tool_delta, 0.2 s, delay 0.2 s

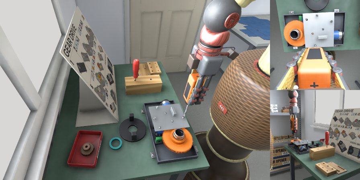R 214 414 417, 0 100 0, -15 0 99, 41. Base. Camera 617, 1 69 73, 100 -2 0

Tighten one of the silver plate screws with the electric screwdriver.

R500500506500500500491 B500500500
